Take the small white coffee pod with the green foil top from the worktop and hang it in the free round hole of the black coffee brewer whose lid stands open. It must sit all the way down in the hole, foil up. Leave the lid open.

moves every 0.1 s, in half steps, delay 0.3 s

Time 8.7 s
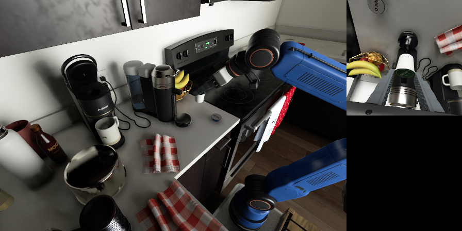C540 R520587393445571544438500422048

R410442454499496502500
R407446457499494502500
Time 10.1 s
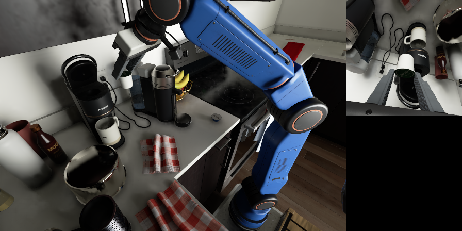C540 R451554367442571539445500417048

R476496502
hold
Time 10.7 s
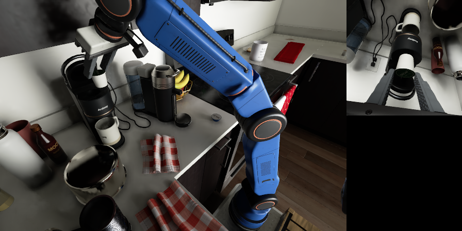C540 R437553367441571539445500417048

hold
hold
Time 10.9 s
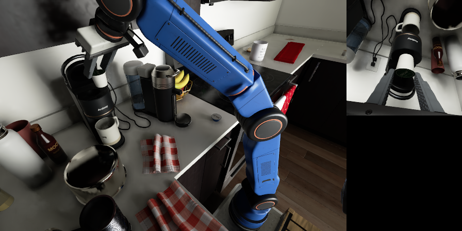C540 R437553367441571539445500417048

R504494501
hold
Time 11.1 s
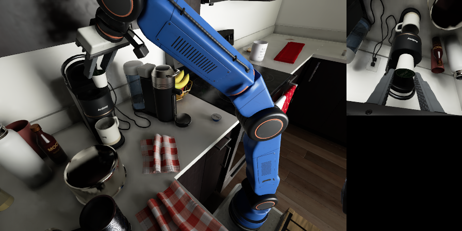C540 R437553367441571539445500417048

hold
hold
R492504505
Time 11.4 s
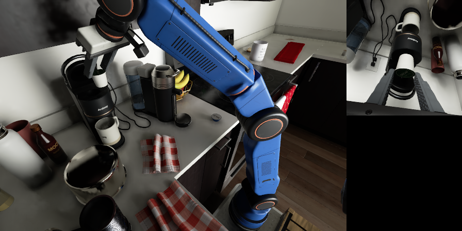C540 R437553367441571539445500417048

R479512511
R468520516
R468520516
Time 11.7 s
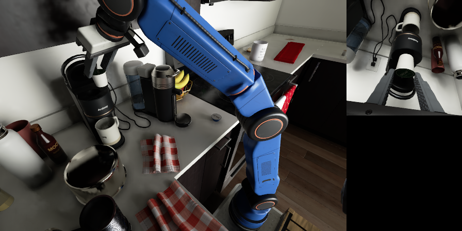C540 R437553367441571539445500417048

R468522518
R465524519
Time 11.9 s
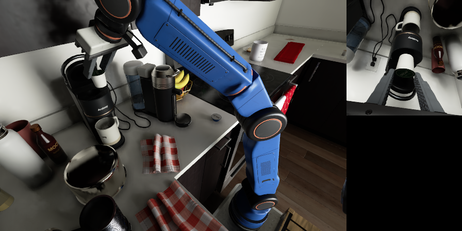C540 R434555369441571539445500417048

R466526522
R471526521
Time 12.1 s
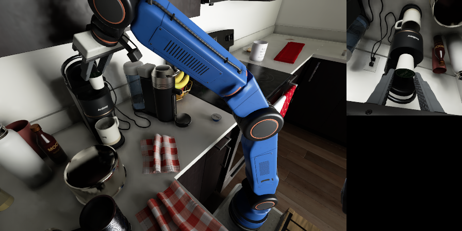C540 R430557370441571539445500417048

R479526516
R486526510
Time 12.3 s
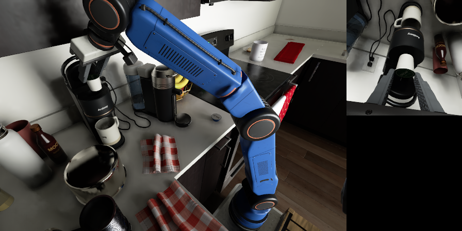C540 R426561373441571539445500417048

R492526505
R497526501
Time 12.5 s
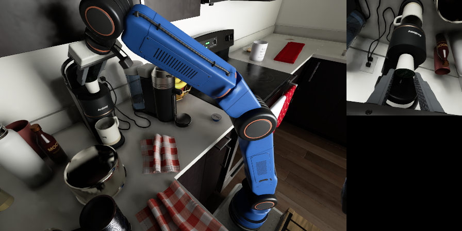C540 R423564375441571539445500417048

R502524501
R504520500
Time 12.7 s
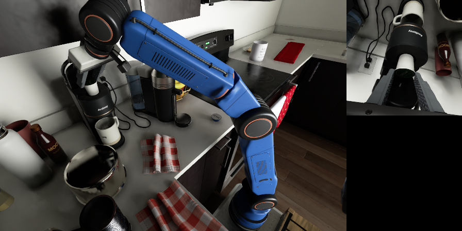C540 R422567376441571539445500417048

R503516499
R503510499
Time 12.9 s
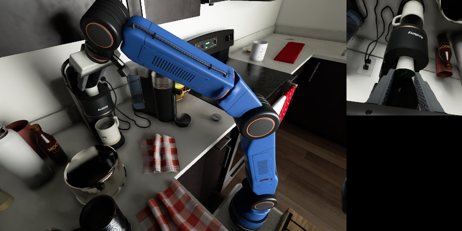C540 R421570376441571539445500417048

R503504499
hold
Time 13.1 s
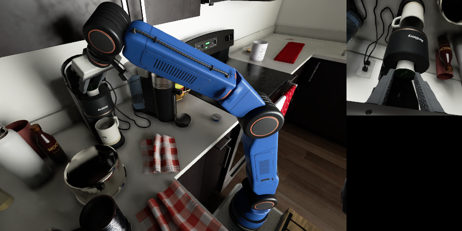C540 R421573376441571539445500417048

hold
hold
